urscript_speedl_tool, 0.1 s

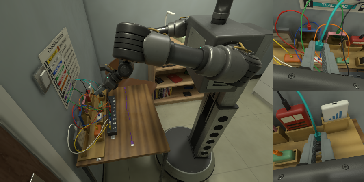R -288 615 797, -86 50 -13, -15 0 99, 11. L -227 458 564, -79 61 -8, -2 11 99, 15. Base. Camera 728, -3 63 77, 100 4 0

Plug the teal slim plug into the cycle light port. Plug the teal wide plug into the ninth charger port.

speedl(in_tool([-0.019, -0.012, 0.011, 0.00, 0.00, 0.00]), a=5) # right
rq_move(255) # right
speedl(in_tool([0.000, 0.000, 0.000, 0.00, 0.00, 0.00]), a=5) # left
rq_move(255) # left
set_base([0.000, 0.000, 0.00])
